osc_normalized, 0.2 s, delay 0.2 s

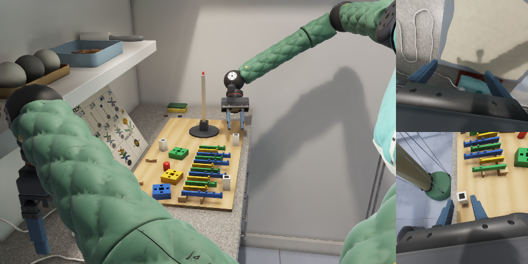R 532 -563 81, -7 69 -72, 99 11 0, 40. L 808 302 245, 0 0 -100, 0 100 0, 110. Base. Camera 488 787 642, 13 -91 -40, -99 -14 -2

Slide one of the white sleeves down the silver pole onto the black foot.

[-0.004, 0.041, -0.079, 0.010, 0.013, 0.001, 0.27, 0.000, 0.000, 0.000, 0.000, 0.000, 0.000, -1.00, 0.000, 0.000, 0.000]
